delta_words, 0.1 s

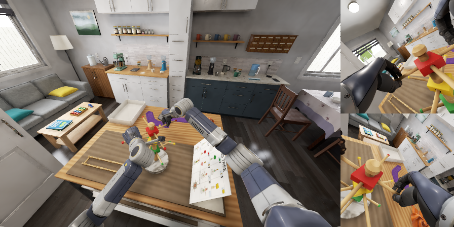R -23 482 523, -5 100 7, -54 -9 84, 6, tips 14 37 124, 24 57 125, 5 57 126, -10 43 56, -22 42 51. L -190 484 418, -25 85 46, 46 52 -72, 5, tips 14 -37 124, 24 -57 125, 6 -57 125, -10 -42 56, -22 -42 51. Base. Head 0 37. Camera 1712, 0 61 79, 100 0 0

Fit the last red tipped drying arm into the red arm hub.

R right 1 tipaway 0 close 6t501503499i500499499m500499499r500499500l501499501 L right 1 down 1 near 1 tipaway 0 close 5t501497499i500501499m500501499r500500501l500500500 B500500500 E500500
